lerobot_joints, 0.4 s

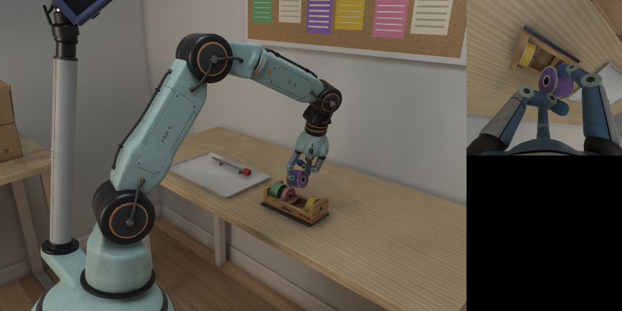R joints 17 18 89 15 65 -116, 486 -99 126, 2 19 -98, -4 98 19, 50, tips 0 28 102, 32 14 149, -32 15 149. Torso joints 144. Base. Camera -387 -740 629, 63 68 -37, 73 -68 -2
{"j1.pos": 17.2, "j2.pos": 17.9, "j3.pos": 88.5, "j4.pos": 15.3, "j5.pos": 65.5, "j6.pos": -115.6, "grip.pos": 35, "thumb_x.pos": 0.0, "thumb_y.pos": 28.4, "thumb_z.pos": 102.4, "index_x.pos": 32.4, "index_y.pos": 13.9, "index_z.pos": 149.1, "middle_x.pos": -32.4, "middle_y.pos": 14.5, "middle_z.pos": 149.0, "t1.pos": 143.5, "forward.pos": 0.0, "left.pos": 0.0, "turn_left.pos": 0.0}

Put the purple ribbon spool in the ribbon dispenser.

{"j1.pos": 20.2, "j2.pos": 21.0, "j3.pos": 86.1, "j4.pos": 19.0, "j5.pos": 68.2, "j6.pos": -118.8, "grip.pos": 25, "thumb_x.pos": 0.0, "thumb_y.pos": 28.3, "thumb_z.pos": 102.4, "index_x.pos": 16.6, "index_y.pos": 11.4, "index_z.pos": 145.7, "middle_x.pos": -16.6, "middle_y.pos": 12.0, "middle_z.pos": 145.6, "t1.pos": 143.6, "forward.pos": 0.0, "left.pos": 0.0, "turn_left.pos": 0.0}
